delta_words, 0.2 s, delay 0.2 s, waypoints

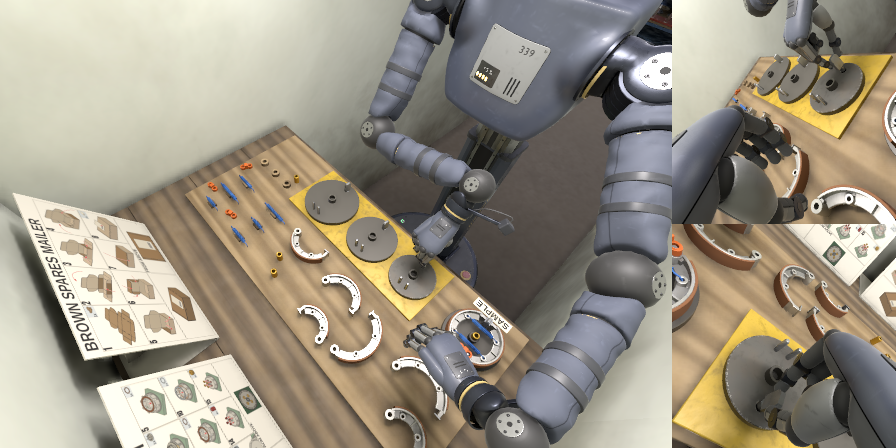R 255 726 378, 0 100 0, -75 0 -66, 6, tips 16 31 124, 16 59 126, 7 45 63, -10 43 56, -22 42 50. L 203 657 134, -17 97 17, 24 21 -95, 40, tips 15 -19 124, 21 -74 126, 4 -74 125, -12 -75 122, -27 -77 109. Base. Camera 800, 3 83 55, 100 -3 0

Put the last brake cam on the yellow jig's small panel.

R down 13 tipaway 0 close 6t501512497i501489496m500499501r500500500l501499501 L up 1 close 1t500500500i500500500m500500500r500500500l500500500 B500500500
